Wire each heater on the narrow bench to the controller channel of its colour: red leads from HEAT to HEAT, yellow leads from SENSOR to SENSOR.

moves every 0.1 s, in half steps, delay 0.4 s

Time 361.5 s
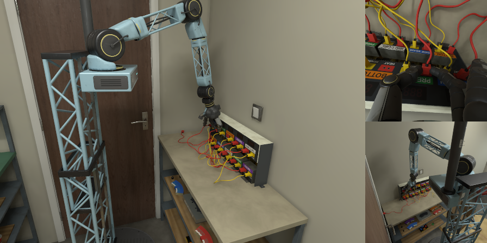C520 R560638602533593516457500590015t500480675i530613667m500519677r470623658e508462584

R498502499
R496500498
hold
R496502498
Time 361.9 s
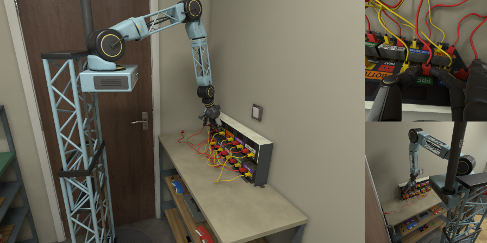C520 R560638601533593516457500590015t500480675i530613667m500519678r470623658e508462584

hold
hold
Rt500487500i500506496m500508500r500505495
Rt500487499m500507499
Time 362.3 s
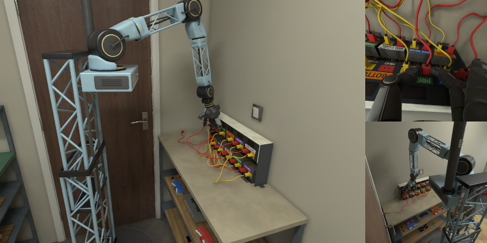C520 R559638601534593516457500590016t500480675i530613667m500518678r470623658e507462585

Rt500488498i500505496r500505495
Rt500492499i500509492m500507499
Rt500499501i500509492m500502501
Rt500503502m500500501
Rt500508503m500498501
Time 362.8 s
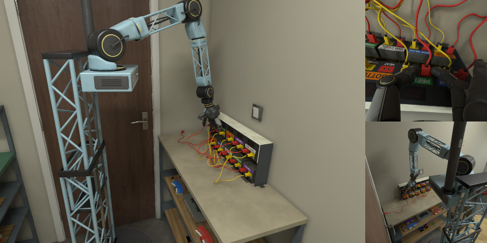C520 R559638601534593516457500590028t500471675i530617664m500523677r470624657e507462585

Rt500509503
Rt500503501
Rt500498500
Rt500496499
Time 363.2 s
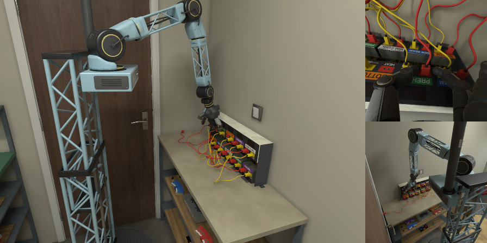C520 R559638601534593516457500590032t500471676i530626656m500526677r470625657e507462585

Rt500497499
R498498499t500500499i500499501m500500501r500501499
R491490495
R483482493
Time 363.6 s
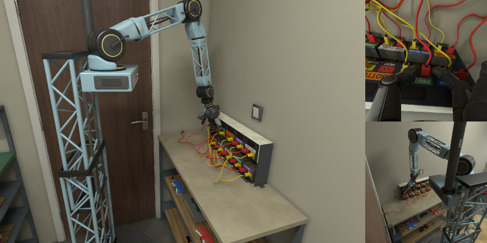C520 R559638601534593516457500590029t500473677i530626656m500525677r470625657e507462585

R470474489502504501500
R454468485505510503500
R437466487510518503500
R421470490513524505500e486460488
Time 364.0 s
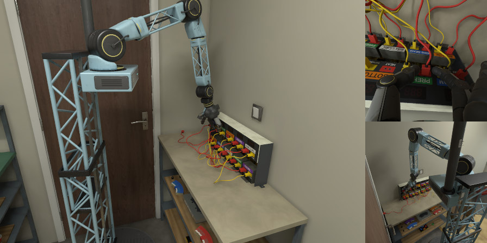C520 R557636601534593516457500590029t500472676i530625656m500525678r470624658e506460585

R413480506516532508500
R415488523519538510500
R421500542523542512500
R430508556522544514500
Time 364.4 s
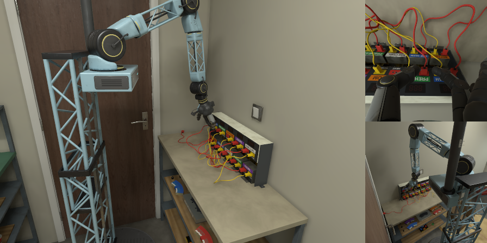C520 R544629598534592518469493595029t500473676i530625656m500525678r470624658e503451583

R440516566522544514500
R448520572524542515500
R455524576523542517500
R462524577523544517500
